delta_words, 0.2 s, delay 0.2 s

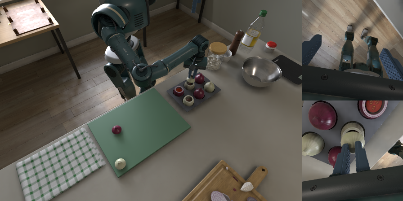R 217 728 702, -1 100 0, -99 -1 17, 11. L 251 518 1042, 0 100 0, -39 0 -92, 110. Base. Camera 1748, 0 81 59, 100 0 0

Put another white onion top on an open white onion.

R right 1 down 13 tipaway 0 close 2 L right 0 B500500500
